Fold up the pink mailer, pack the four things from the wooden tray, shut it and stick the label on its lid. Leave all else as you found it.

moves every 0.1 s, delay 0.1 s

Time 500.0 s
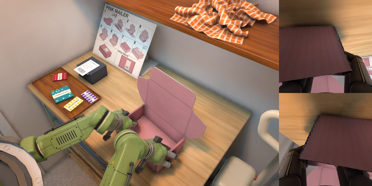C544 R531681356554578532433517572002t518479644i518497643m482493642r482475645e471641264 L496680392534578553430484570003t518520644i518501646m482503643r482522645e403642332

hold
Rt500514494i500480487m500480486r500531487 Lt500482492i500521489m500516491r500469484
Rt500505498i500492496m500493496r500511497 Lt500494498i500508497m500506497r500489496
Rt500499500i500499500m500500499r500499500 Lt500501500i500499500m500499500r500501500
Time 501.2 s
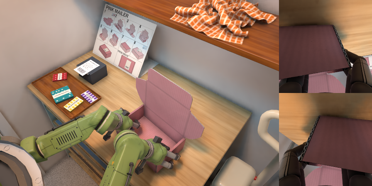C544 R531681355554578532433517572040t518466646i518523646m482517645r482464646e471641264 L496680393534577553430483570038t518534645i518479646m482480646r482534646e403642332

R504482496497501512500t500503501i500503501r500504500 L496483504488500504500t500497501i500493501r500498501
R507468494493503523500t500504500r500504500 L495468507477500508500t500496501i500499501r500496500
R505466497488503527500m500502500r500505500 L497465506473500513500t500496501r500496500e549484531
R501470500484502527500r500503500 L499469503474499518500t500498500i500502500r500496500
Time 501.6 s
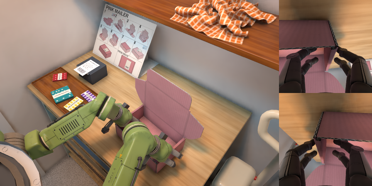C544 R532672353536590525432507573043t518470647i518529647m482528647r482468646e477637275 L494672394527590535431493572045t518531647i518469647m482472646r482532647e415638340

R499472501482501527500 L501472500475499520500
R498474502483501525500 L502474497477499519500
R498482501489501515500 L502482497485499512500
R498492500
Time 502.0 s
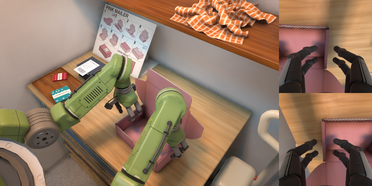C544 R531662354502600502431500573043t518470646i518529647m482529646r482471646e490624292 L494662393502600502431500573042t518529647i518471647m482471646r482529647e432624352

R497497498499500501500
hold
hold
R498501498500501501500t500502500i500497500m500497500r500502500 L498501498500501501500t500497500i500503500m500502501r500497500
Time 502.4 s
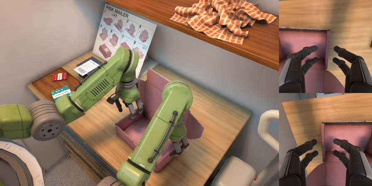C544 R531661353500600500431500573043t518470646i518529647m482529646r482471646e490623292 L494661393500600500431500573042t518529647i518471647m482471646r482529647e433624353

R496502496500502501500t500504500i500495500m500495500r500504500 L497502496500502501500t500495500i500505500m500504501r500494500
R496501496t500504500i500495500r500504500 L498502496500502500500t500495500i500505500
R497501498t500504500i500495500m500495500r500504500e499497499 L498501498t500495500i500505500m500505500r500494500e499497499
R498501499t500504500i500495500m500495500r500504500 L499501499t500495500i500505500m500506500r500494500
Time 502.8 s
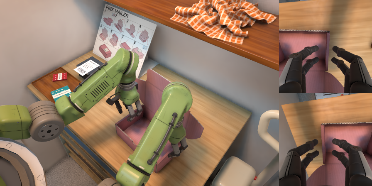C544 R530662352499600500433500574034t518474646i518525647m482525646r482474646e489623291 L493662392500600500433500574033t518524647i518475647m482475647r482524647e432624352

R499502499t500504500i500495500m500495500r500504500 L499501500t500495500i500505500m500506500r500494500
R500503499t500504500i500495500m500495500r500504500 L499502500t500495500i500505500m500506500r500494500
R500502500t500504500i500495500m500495500r500504500 L500501500t500495500i500505500m500506500r500494500
R499501500t500504500i500495500m500495500r500504500 L499502500t500495500i500505500m500506500r500494500
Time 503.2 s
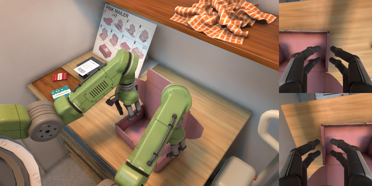C544 R530663352499600500433500574023t518479646i518519647m482519646r482479646e489623291 L493663392500600500433500574021t518518647i518481647m482482647r482517647e432624352

R499502499t500504500i500495500m500495500r500504500 L499502499t500495500i500505500m500506500r500494500
R499503499t500504500i500495500m500495500r500504500 L499503499t500495500i500505500m500506500r500494500
R499503499t500504500i500495500m500495500r500504500 L499503499t500495500i500505500m500506500r500494500
R499503500t500504500i500495500m500495500r500504500 L499504499t500495500i500505500m500506500r500494500
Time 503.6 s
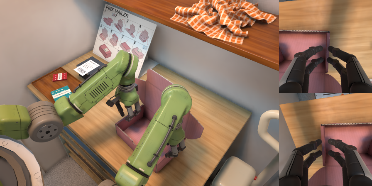C544 R530665352499600500433500574013t518484646i518513647m482513647r482483646e489624291 L493664392500600500433500574009t518512647i518487647m482489647r482510647e431625352

R500504500t500504500i500495500m500495500r500504500 L499505499t500495500i500505500m500506500r500495500
R500506499t500504500i500495500m500495500r500504500 L499506499t500495500i500505500m500505499
R499508499t500504500i500494500m500495500r500504500 L499507500i500505500
R499508499t500504500m500496500r500501500 L499510499t500497498i500506497m500508496r500493497
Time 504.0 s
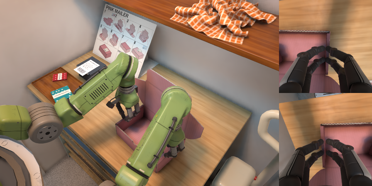C544 R530667352499600500433500574002t518490646i518507647m482507647r482488646e489625290 L493666392500600500433500574000t518506647i518492647m482493648r482506647e431626352

R499510500t500504501r500499501 L499512499t500488493i500519490m500522489r500480490
R499511500 L500513499t500478487i500532479m500535478r500468479
Rt500504500 Lt500473483i500537473m500541470r500461471
Rt500504498i500491496m500493497r500507498 Lt500474484r500462472
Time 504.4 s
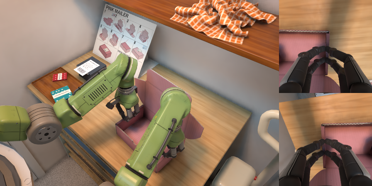C544 R530667352500600500432500574000t518492647i518506648m482504647r482488647e489625291 L493667392500600501433499574000t518504645i518494646m482495647r482504646e431626352

Rt500515492i500476486m500478487r500523489
R498510501t500519489i500471481m500473482r500528484 L500509498t500476485i500536474m500538472r500463474
R497502501t500511494i500483489m500485490r500518491 L500502498t500493496i500519489m500521487r500481489
R498493500t500494499i500505497m500507498r500499498 L498494500t500531506i500478504m500478503r500524504
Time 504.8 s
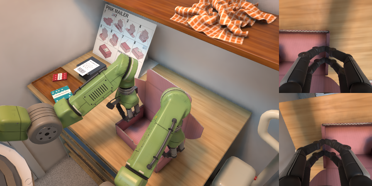C544 R530667352500600500433501574000t518493645i518503646m482502645r482490646e489625291 L493667392500600501433499574000t518503644i518494646m482495647r482504645e432626352

R501480497501496500500t500483501i500521501m500523501r500486501 L490480508499501500500t500551503i500450502m500447501r500553502
R504469492503491498500t500482502i500522502m500523503r500483502 L480469517500502499500t500552501i500446502m500449502r500552502
R508474486505483496500i500518502m500518502 L469476526500503499500t500533496i500460497m500461497r500540497
R513485481507475495500m500508501 L461489533500504500500t500514498
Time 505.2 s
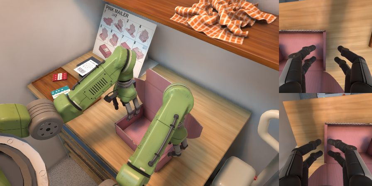C544 R532659351502600503426499567028t518477646i518521647m482521646r482478646e488622288 L488659397500600500435500576089t518554648i518449649m482449650r482550649e429621354

R517492480507471495500 L456498535500505501500t500505499m500492498
R520494482507471494500 L454501533501504501500
R520493485508471494500 L451503529501503501500i500499500r500501500
R520492488508471494500 L449503525500503500500
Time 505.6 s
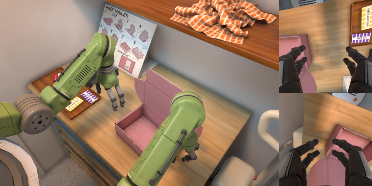C544 R540655343506599516405501530036t518474647i518526646m482526647r482474647e488623280 L469658412500600500439500580109t518563647i518438646m482438647r482562646e420621357

R519490493506471492500 L448503523500503500500
R519488498505472490500 L448503523501503501500
R519487505505472489500 L448503523501503501500
R520486509505472489500 L448504523500503501500
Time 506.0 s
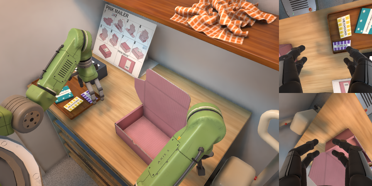C544 R548650342508596528401512488036t518474647i518526646m482526647r482474647e490623279 L447659422501600500443500582109t518563647i518437647m482438647r482563647e411621357

R520486512505472489500e512491505 L449504523500503501500
R521485514506472488500 L449504523501503501500
R520485514506473488500 L449503523501502501500
R519487512505475490500 L449503522
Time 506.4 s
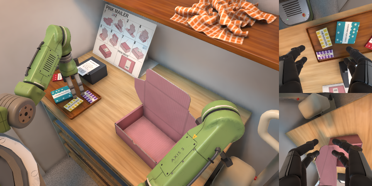C544 R558644348509592539418530450036t518474647i518526646m482526647r482474647e496619282 L424661432500600500447500585109t518563647i518437647m482438647r482563647e405620361

R511491507503485494500 L454502520
R504496502501495497500 L462502517
L478501509
hold
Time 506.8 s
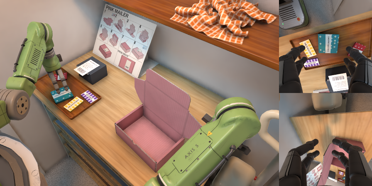C544 R562641351508590544432537437036t518474647i518526646m482526647r482474647e499618283 L406663440500600499447500585109t518563647i518437647m482438647r482563647e401619366

hold
R500500498
hold
hold
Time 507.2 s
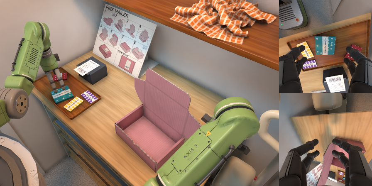C544 R562641351508589544431537437036t518474647i518526646m482526647r482474647e499618283 L406662440500600500447500585109t518563647i518437647m482438647r482563647e401619366

hold
L500499499
hold
hold
L501517500
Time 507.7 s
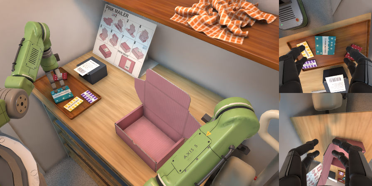C544 R562641351509589544431537437036t518474647i518526646m482526647r482474647e499618283 L406662441499600500447500585109t518563647i518437647m482438647r482563647e401619366

L502535501
L502538501
L501532500
L501525499
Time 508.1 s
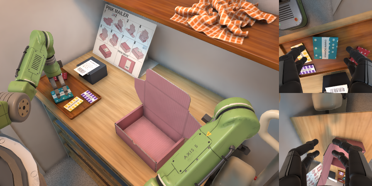C544 R562641351509590544431537437036t518474647i518526646m482526647r482474647e499618283 L407676441499600499447500585109t518563647i518437647m482438647r482563647e401625365

L500519499
L500513499
L500509499
L500505499
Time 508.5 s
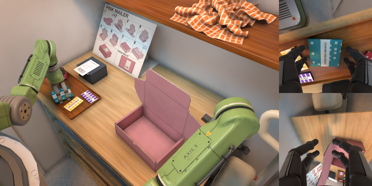C544 R562641351509589544431537437036t518474647i518526646m482526647r482474647e499618283 L407684441499600500447500585109t518563647i518437647m482438647r482563647e401627365

hold
hold
Lt500496500i500503500m500502500r500497500
Lt500494500i500505500m500504500r500495500
Li500505500m500505500r500495500
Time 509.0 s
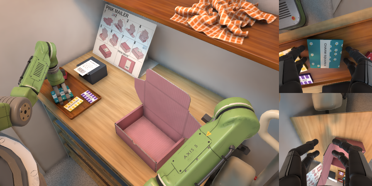C544 R562641351509589544431537437036t518474647i518526646m482526647r482474647e499618283 L407684441500600500447500585104t518560647i518440646m482438647r482561646e401627364

Li500505500m500505500r500495500
Li500505500m500505500r500494500
Lt500499500i500506500m500505500r500494500
Lt500498500i500506500m500506500r500494500
Lt500497500i500506500m500506500r500494500
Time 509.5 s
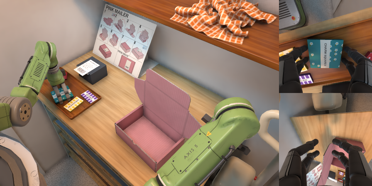C544 R562641351509589544431537437036t518474647i518526646m482526647r482474647e499618283 L407684441500600500447500585094t518556647i518446646m482444646r482554646e401627364

Lt500497500i500506500m500506500r500494500
Lt500497500i500501500m500506500r500498500
Lt500496500m500506501r500499501
Lt500496500m500502501
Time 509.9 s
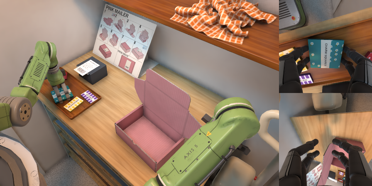C544 R562641351509589544431537437036t518474647i518526646m482526647r482474647e499618283 L407684441500600500447500585088t518552646i518448646m482448646r482552646e401627364

Lt500500501i500503501m500503501r500497501
Lt500492500i500517500m500516500r500483500
Lt500482499i500531497m500530497r500470497
Lt500474498i500539494m500539494r500460494
Lt500475498i500537494
hold
